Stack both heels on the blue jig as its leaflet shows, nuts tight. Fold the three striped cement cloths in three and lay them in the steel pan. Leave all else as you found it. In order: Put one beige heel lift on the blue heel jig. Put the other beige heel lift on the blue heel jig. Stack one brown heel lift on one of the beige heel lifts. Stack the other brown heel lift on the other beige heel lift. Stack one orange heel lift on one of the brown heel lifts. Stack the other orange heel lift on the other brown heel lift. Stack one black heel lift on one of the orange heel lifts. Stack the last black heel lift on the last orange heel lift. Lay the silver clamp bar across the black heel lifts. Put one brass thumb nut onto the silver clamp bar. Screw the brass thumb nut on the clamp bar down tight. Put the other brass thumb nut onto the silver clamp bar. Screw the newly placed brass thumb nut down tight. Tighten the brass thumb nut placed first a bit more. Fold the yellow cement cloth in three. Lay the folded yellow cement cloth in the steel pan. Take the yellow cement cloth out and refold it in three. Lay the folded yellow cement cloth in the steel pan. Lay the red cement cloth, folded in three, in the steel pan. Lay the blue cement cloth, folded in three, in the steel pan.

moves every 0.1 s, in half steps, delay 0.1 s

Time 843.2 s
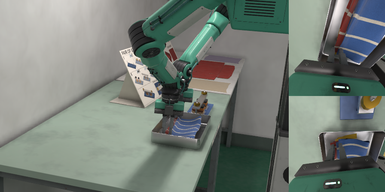C515 R550646698502600508599499488014e599528742 L534646650498600495599501488015e507544577

hold
hold
R500498494
L500498497
R500498494
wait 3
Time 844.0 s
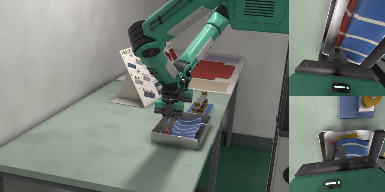C515 R550646698502600508599499488014e598528742 L534646650498600495599501488015e507544577

R501496499 L501496499
R501486499 L501486499
R501472499 L500472497
R501456499500498500500e503472514 L500456497
R497442497499498501507e503464517 L499444499501498499507
R489438497496496502500 L490438502503496500500
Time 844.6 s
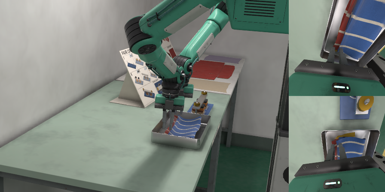C515 R549637698502600508599499489014e600523745 L533637650499600495599501489016e502539576

R482440502494494500513 L482440505504494498512
R477442503493494502500 L478442506504494498500
R476444502492494503503 L475446506504494498503
R479454502493494502500 L482456505504494498500e483484486
R486466500494496500500 L486466503
